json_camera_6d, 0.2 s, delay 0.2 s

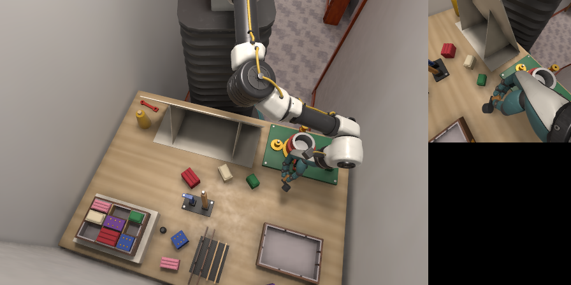R 247 112 853, -32 77 55, -28 -63 73, 5, tips 16 35 124, 24 55 125, 7 55 125, -10 43 56, -22 42 51. Base. Camera 953, -1 -44 -90
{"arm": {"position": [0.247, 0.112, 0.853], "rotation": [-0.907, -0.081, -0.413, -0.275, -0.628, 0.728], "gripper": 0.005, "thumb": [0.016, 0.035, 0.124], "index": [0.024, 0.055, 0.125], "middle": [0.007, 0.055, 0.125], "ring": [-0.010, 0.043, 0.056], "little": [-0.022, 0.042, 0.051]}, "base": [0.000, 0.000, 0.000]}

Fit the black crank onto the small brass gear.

{"arm": {"position": [0.248, 0.089, 0.870], "rotation": [-0.852, 0.194, -0.486, -0.479, -0.661, 0.578], "gripper": 0.000, "thumb": [0.014, 0.050, 0.119], "index": [0.023, 0.052, 0.124], "middle": [0.006, 0.045, 0.120], "ring": [-0.010, 0.043, 0.055], "little": [-0.021, 0.041, 0.051]}, "base": [0.000, 0.000, 0.000]}
